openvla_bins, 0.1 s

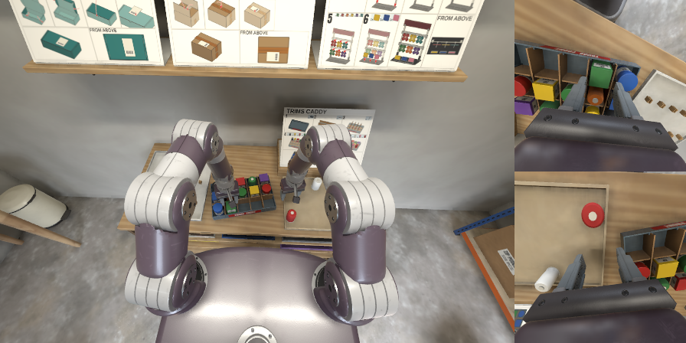R 148 111 920, -1 57 82, -98 14 -11, 57. L -124 131 905, 0 57 82, -98 15 -11, 49. Base. Camera 1757, 0 -57 -82

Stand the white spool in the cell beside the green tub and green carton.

144 118 134 128 128 128 156 128 128 128 128 128 128 133 128 128 128
